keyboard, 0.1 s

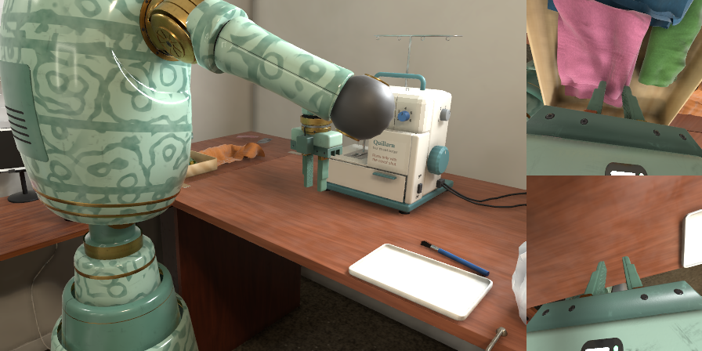R 117 312 909, 2 100 -1, 65 -2 -76, 30. L -275 381 1305, -1 100 0, 72 1 69, 30. Base. Camera 416, 0 31 95, 100 0 0

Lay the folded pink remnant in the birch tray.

L> x2
